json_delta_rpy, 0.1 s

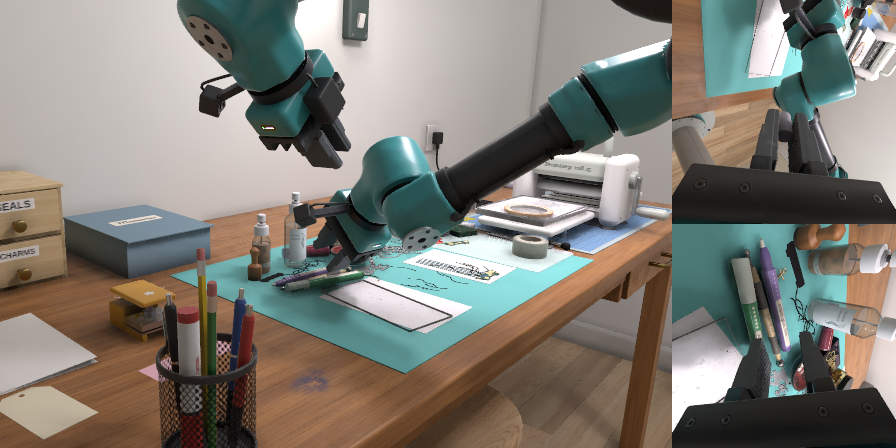R 958 -185 52, 65 -12 -75, 74 -13 66, 33. L 827 0 240, -3 -70 -72, 5 -72 70, 14. Camera 412 523 322, 59 -77 -24, -79 -61 3

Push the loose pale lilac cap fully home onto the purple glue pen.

{"right": {"position": {"x": 2.1, "y": 0.5, "z": -0.3}, "rotation": {"roll": 0.1, "pitch": -0.5, "yaw": -0.2}}, "left": {"grip": 0.09}}
